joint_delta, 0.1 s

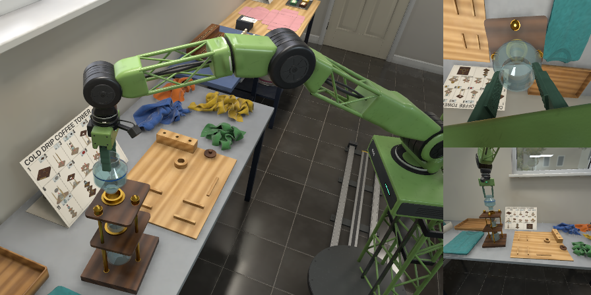R joints -19 59 44 0 77 15, 1079 342 453, 0 1 -100, -6 100 1, 52. Torso joints 815. Base. Camera 799 1137 1189, -2 -78 -63, -99 -6 10

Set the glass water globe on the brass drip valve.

R500508489502513499491 B500500500
